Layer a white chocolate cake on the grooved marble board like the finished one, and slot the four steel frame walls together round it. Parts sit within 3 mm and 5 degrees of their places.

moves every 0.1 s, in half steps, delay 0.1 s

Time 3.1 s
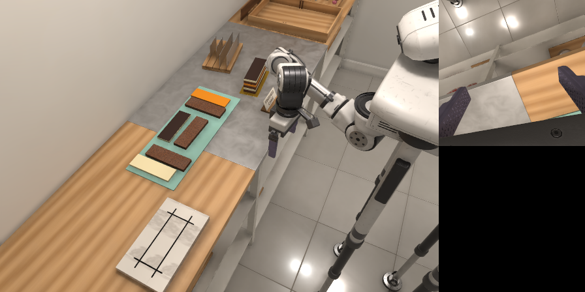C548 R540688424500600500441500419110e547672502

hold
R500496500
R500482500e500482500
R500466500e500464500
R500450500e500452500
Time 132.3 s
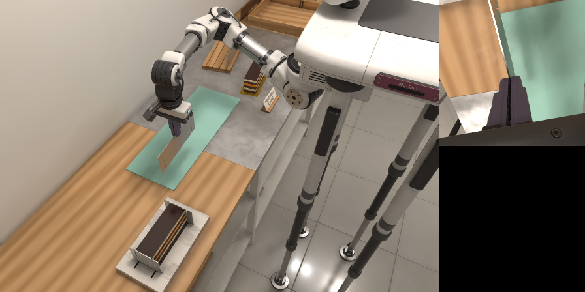C548 R457694434500600501410500543002e490645516

R468496365499504502500
R468498365
R467496366499502502500
R467498366500502500500
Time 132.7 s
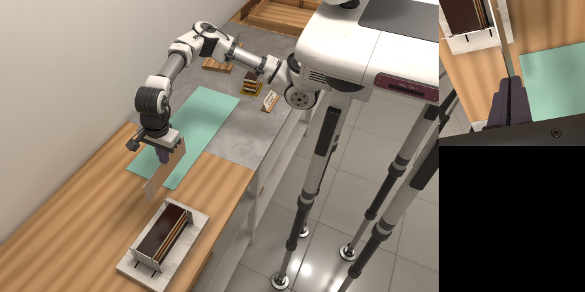C548 R451694406500600501411500545002e480645490

R469498372499502502500
R471502382499502502500
R475510404499502502500
R481518427
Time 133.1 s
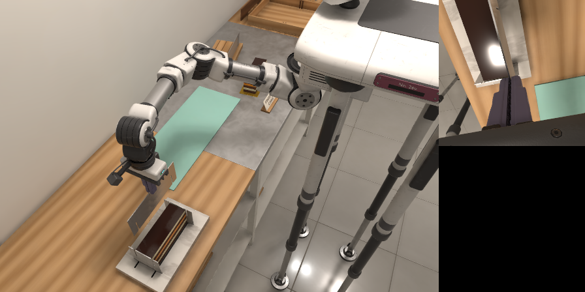C548 R445696380500600502411499547002e478647464

R487524455
R489526477
R495518493
hold
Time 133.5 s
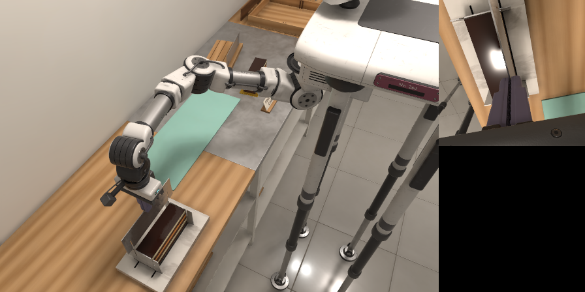C548 R443701375500600502411499547002e478650457

R499498502
hold
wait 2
R499500502498502499500
R499504502
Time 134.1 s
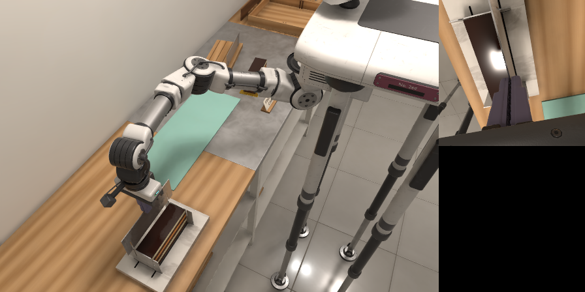C548 R443701376500600501412500547002e478650458

R499508502
R500510500
R500510500
R500510500
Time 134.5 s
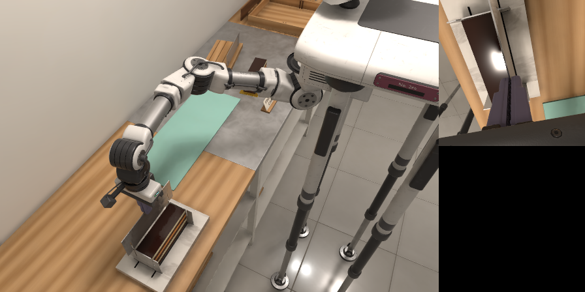C548 R443703376500600501412500547002e477651458

R500510500
R500510500
R500510500
R502510501
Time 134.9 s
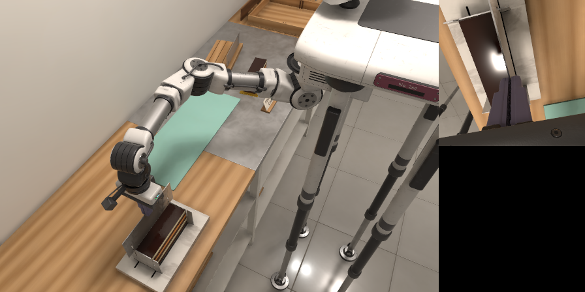C548 R443705376500600501412500547002e477653458

R502508501
R500508500
R500510500
R500510500
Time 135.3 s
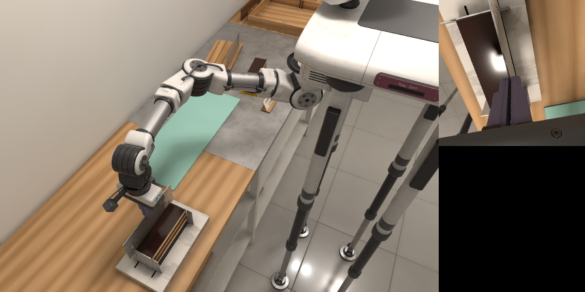C548 R443708376500600501412500547002e476654459

R500510500
R500510500
R502510501
R503508499501500503500
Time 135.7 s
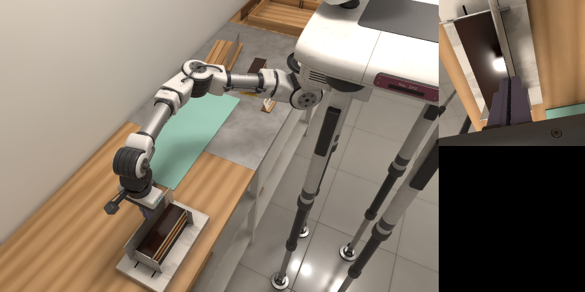C548 R443710376500600501412500547002e476655459

R503508499
R503508499
R503508499
R500510500
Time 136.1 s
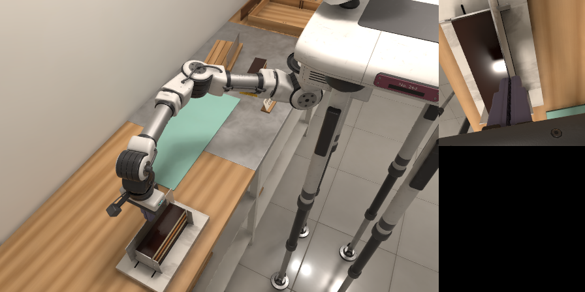C548 R444712375499600501412499547002e476655459

R500510500
R500510500502500501500
R500510500
R500510500
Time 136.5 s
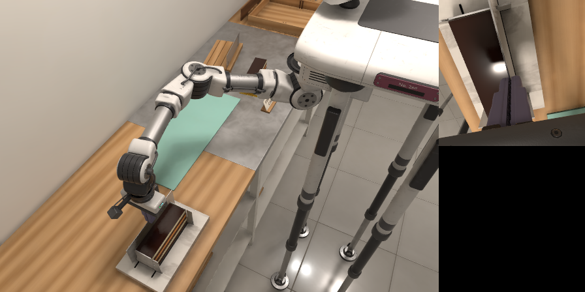C548 R444714375499600502412498547002e476656459

R500510500
R499510502
R499508502
R499508502
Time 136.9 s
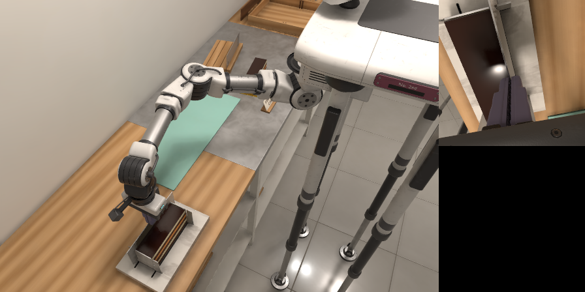C548 R444717375499600502412498547002e475657459

R500510500
R500510500
R500510500500500500500
R500510500499500497500
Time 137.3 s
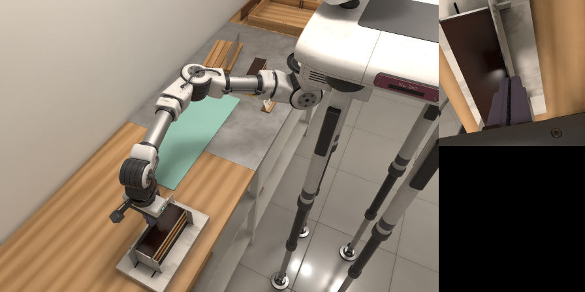C548 R444719375499600502412498547002e475658459

R500510500
R500508500498500499500
R499506502
hold
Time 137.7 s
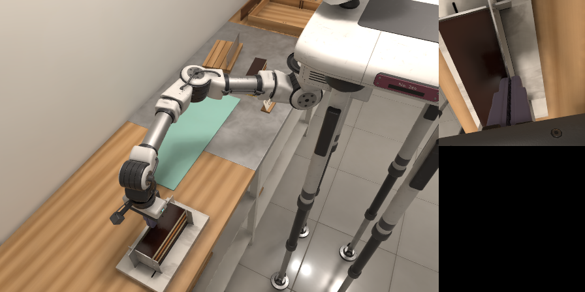C548 R444721375500600501412500547002e475660460

hold
hold
R500500500500500500514
hold
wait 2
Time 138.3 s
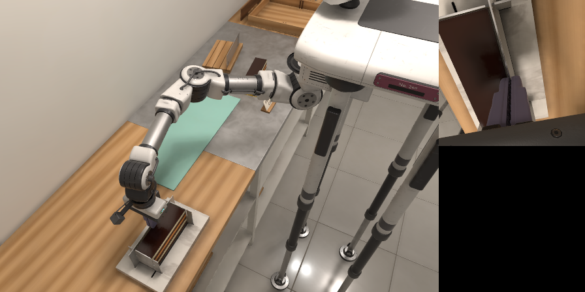C548 R444721376500600500412500547016e475660460

hold
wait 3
R499484502
R502468510500500500512
R511458539
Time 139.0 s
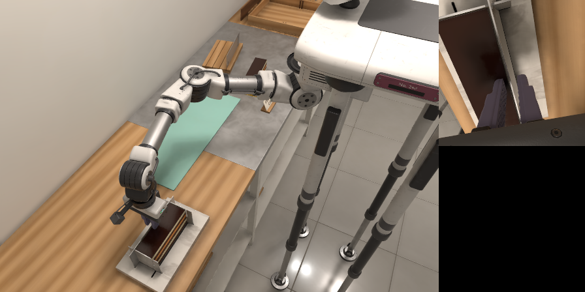C548 R443719376500600500412500547016e475658460

R523462574500498500500
R528474608
R532488626501498498500
R535496634501496498500
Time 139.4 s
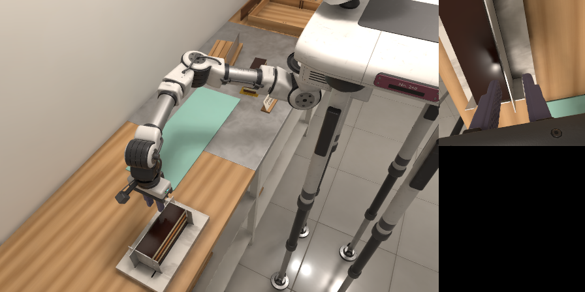C548 R448713392499600500411499546028e476653481

R536500635
R538500636
R538500636501498498500
R536500635501496498500
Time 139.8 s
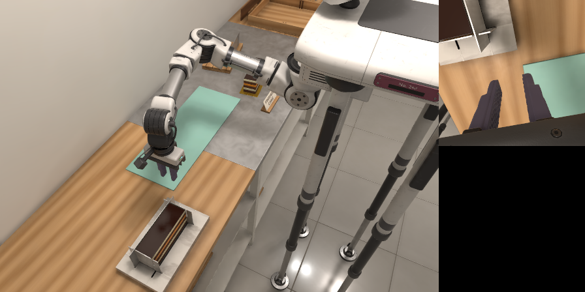C548 R456712419500600500411500545028e484651508

R536500635501496498500e568508622
R535500637501496498500
R535500637
R536500635501498498500
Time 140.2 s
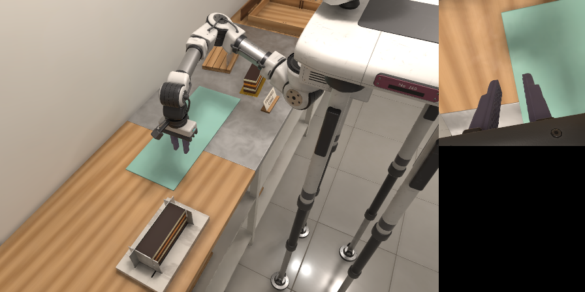C548 R463712446500600500409500542028e500652532

R536500635501496498500
R535498634
R535498634
R536500635501498498500
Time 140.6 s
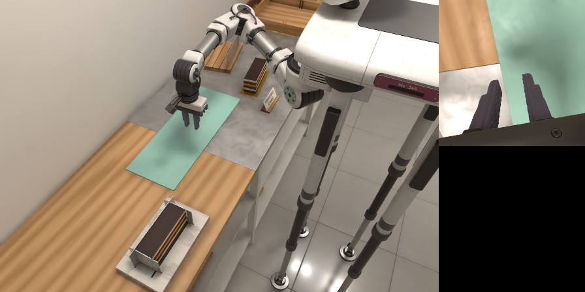C548 R471712477500600500409500540028e523655551

R536500635501496498500
R535498634500496500500
R535498634
R535500633500498500500
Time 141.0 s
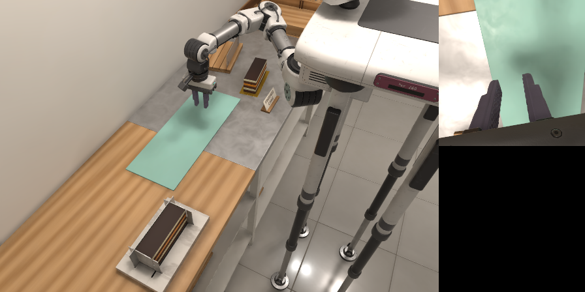C548 R478711501500600499408500538028e549660561

R535498633503496499500
R535498634
R535498634501496498500
R535498634
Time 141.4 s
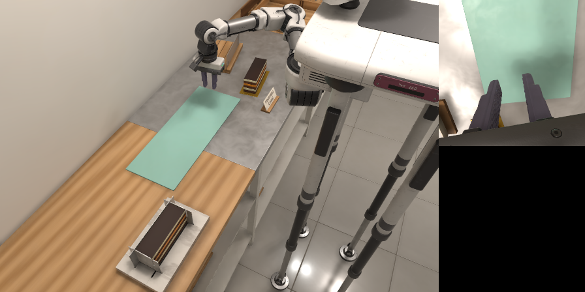C548 R486711528500600500407500537028e570665562

R535498634500496500500e571490489
R535498634e565478486
R535498634502498501500
R535498634502498501500
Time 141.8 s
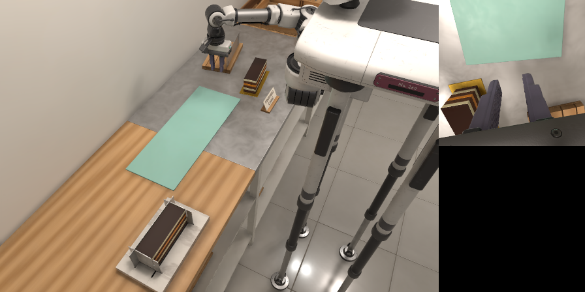C548 R494711559501600499406501534028e583664560

R535498634502496501500
R535498634
R535498634503496499500
R533498634
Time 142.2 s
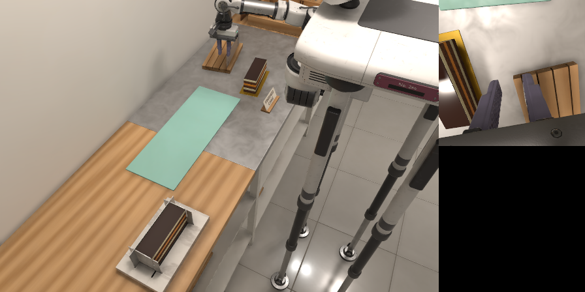C548 R501711582500600499406501533028e586665559

R532498631
R528498620500498500500
R526498603
R515500575502498501500
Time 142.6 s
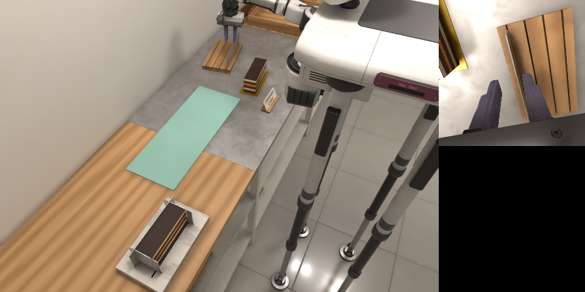C548 R509710610501600498405501531028e581665560

R509500547
R502500523503498499500
hold
hold
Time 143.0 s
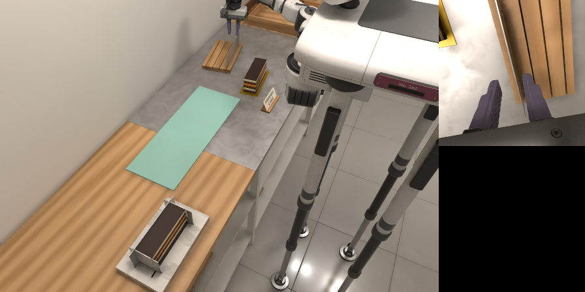C548 R510710617501600499405501530028e579665561

hold
hold
R498510499
R498522499
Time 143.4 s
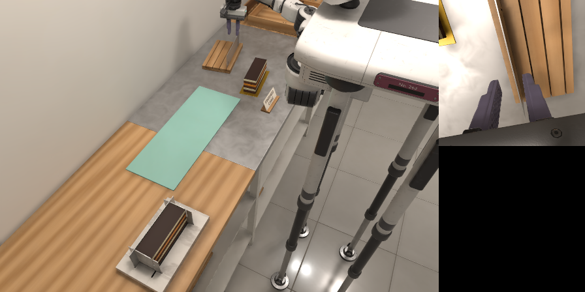C548 R510710617501600500405501530028e579665561

R500534500
R500538500
R500540500
R500540500
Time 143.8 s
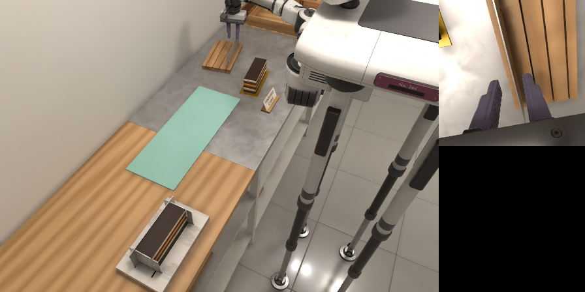C548 R510717617501600500405501530028e579669561

R500536500
R500528500
R500516500
hold
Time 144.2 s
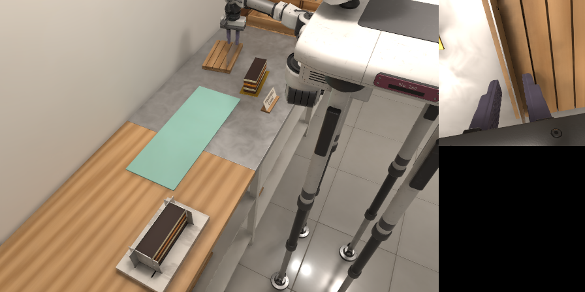C548 R510724616501600500405501530028e580672561

hold
R500500500500500500472
hold
hold
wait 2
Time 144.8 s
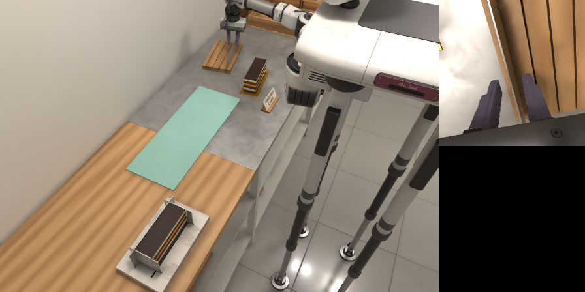C548 R510724616501600500405501530006e580672561

hold
hold
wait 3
R500482500
R500460500
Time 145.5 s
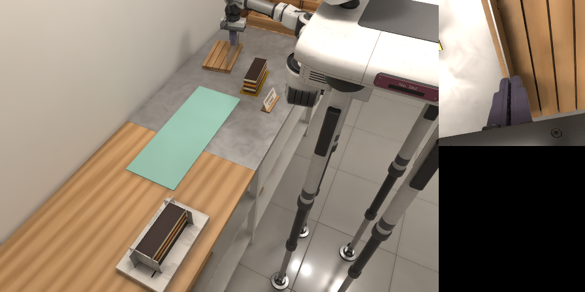C548 R510724616501600500405501530002e580671561

R500426500
R500400496
R495384479
R491386457e506428483
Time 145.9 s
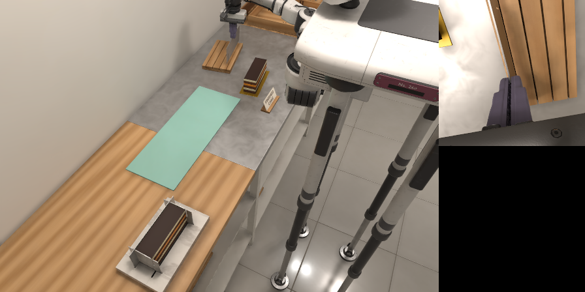C548 R510706615501600500405501530002e579662560

R482416417500502500500e523436481
R479452384e537458481
R474484366500502500500e540478484
R474498363498504499500
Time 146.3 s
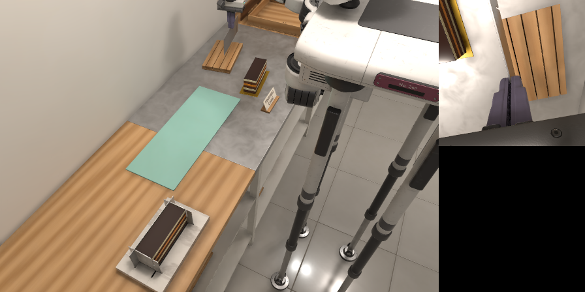C548 R506694598501600501405501531002e585653557

R473500360
R471500359497502501500
R473500360499502502500
R473502360500504500500
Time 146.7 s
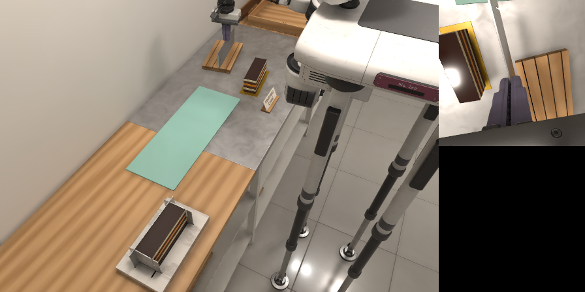C548 R499694567501600501406501533002e587650555

R473502360e477488502
R471500359498502499500e465492507
R471500359497502501500
R473500360499504502500
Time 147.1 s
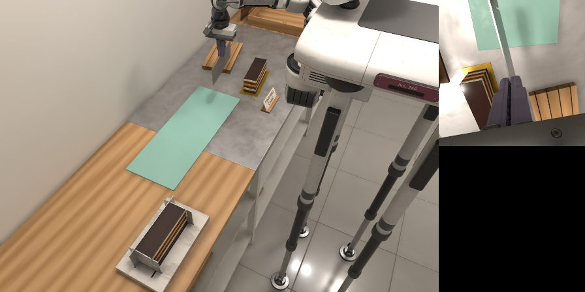C548 R494694542501600501406501535002e580647556

R473500360
R473498360500502500500e415486504
R471500359498502499500e392508510
R470500361497504501500e385504502
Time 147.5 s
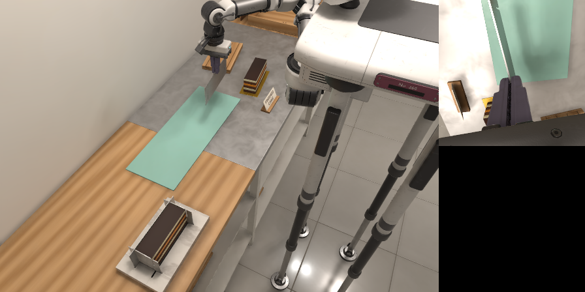C548 R489694515501600501407500537002e564643556

R470500361e374502492
R473498360500504500500e365498478
R473498360e353510467
R472498362500502500500e356502451
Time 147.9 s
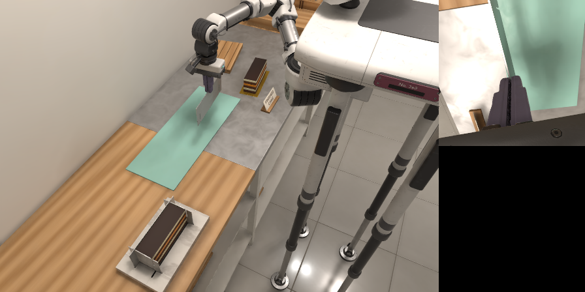C548 R483694487501600501408500539002e537643553

R470498361499502502500e355508437
R473498360499504502500e367494421
R473498360e370506411
R472498362e381504399
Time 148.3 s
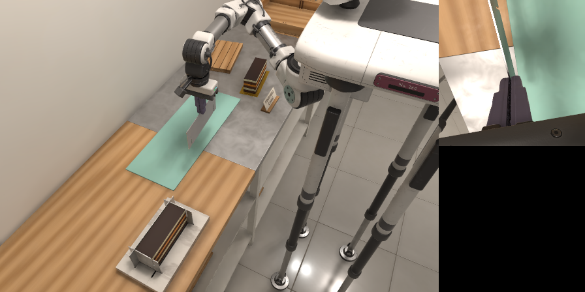C548 R476694455500600501409500541002e509643537

R472500362500502500500e396496388
R472498362499504502500e405502382
R472496362499504502500e413516377
R472498362
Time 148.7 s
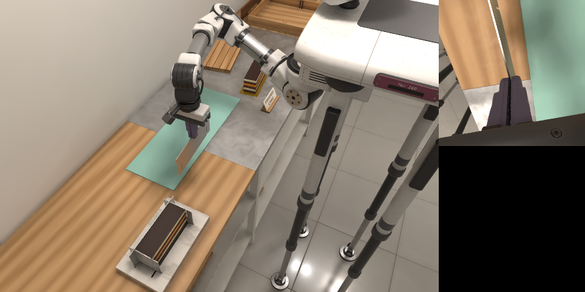C548 R471694431500600502410500543002e489645514

R470500361500502500500
R470498361499502502500
R472496362497504501500
R471496364
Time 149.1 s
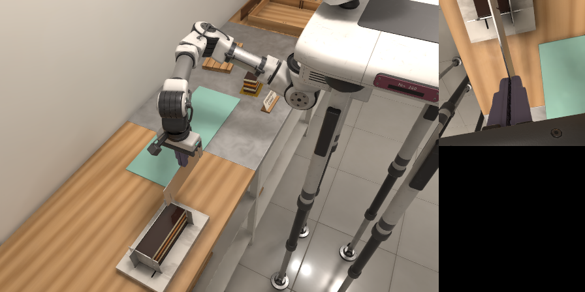C548 R464694399501600502411500545002e480644486

R471498368499502502500
R473502378499502502500
R477510400499502502500
R480518425
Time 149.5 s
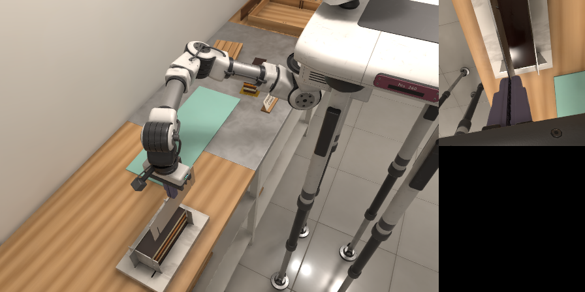C548 R460695377501600502411500546002e479646461

R486524452499502502500
R490528475
R495518493
hold
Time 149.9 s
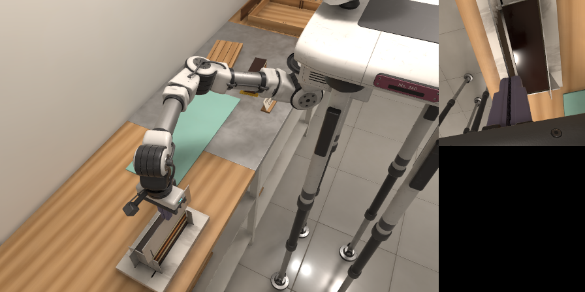C548 R458700368500600502412499547002e479649454

hold
R500498500
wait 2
R498500499
R498504499
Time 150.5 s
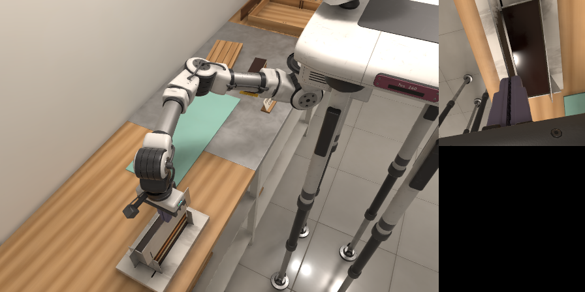C548 R457700368500600502412499547002e479649454

R498508499498500499500
R499510502
R499510502
R500510500
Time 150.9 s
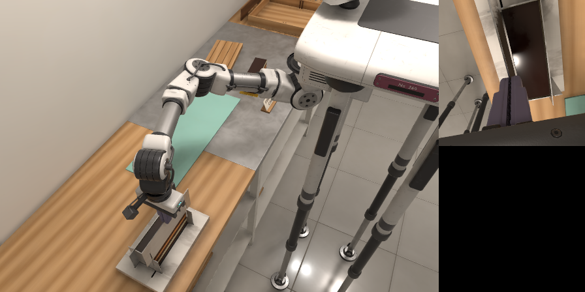C548 R457703368500600501412500547002e478651455

R501510498
R500510500
R500510500
R500510500
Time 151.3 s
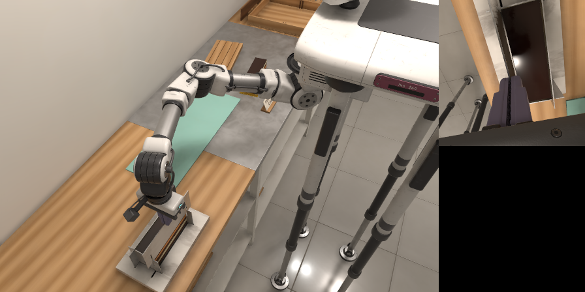C548 R457705368500600501412500547002e478652455

R502510501
R500510500
R500508500
R500508500
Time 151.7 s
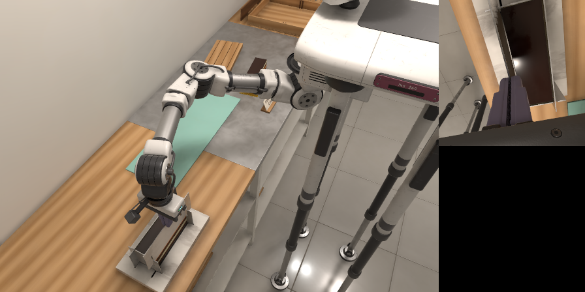C548 R457707368500600501412500547002e477653455

R500510500
R499512502
R500510500
R499508502
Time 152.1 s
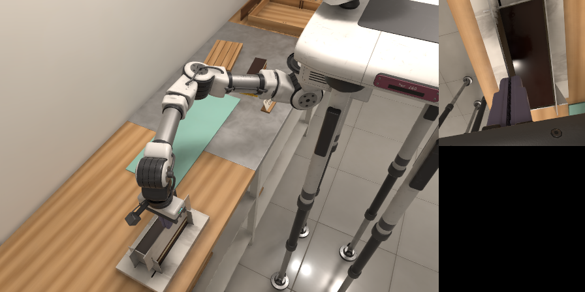C548 R457710368500600501412500547002e477654455

R499508502498500499500
R497508501499500497500
R497508501
R500508500
